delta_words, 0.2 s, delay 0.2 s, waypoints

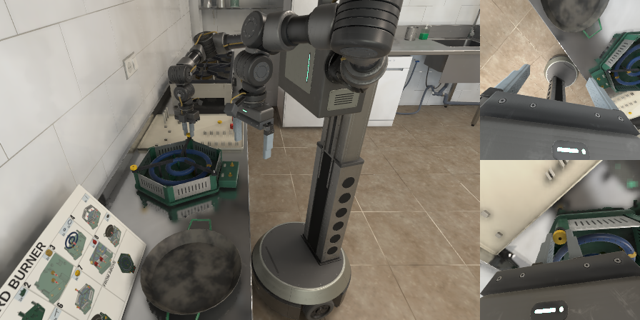R -251 666 1262, 0 100 0, 90 1 -44, 24. L 28 406 699, 0 100 0, -62 0 78, 110. Base. Camera 790, -1 54 84, 100 1 0

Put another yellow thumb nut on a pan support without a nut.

R down 2 cw 57 close 24 L left 1 tipaway 0 B500500500
